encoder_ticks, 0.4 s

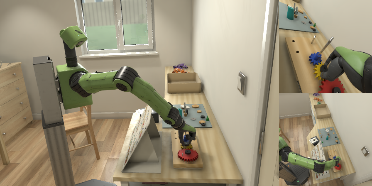R joints -50 119 87 8 114, 514 -481 66, 1 1 -100, 100 10 1, 12, tips 15 29 124, 15 67 125, 6 45 70, -10 42 62. Torso joints 620. Base. Camera -103 -1413 737, 35 88 -32, 92 -39 -6
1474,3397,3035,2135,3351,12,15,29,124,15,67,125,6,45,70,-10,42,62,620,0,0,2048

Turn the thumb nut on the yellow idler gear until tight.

1472,3398,3034,2136,3353,19,12,24,125,18,71,126,6,45,69,-10,42,62,621,0,0,2048
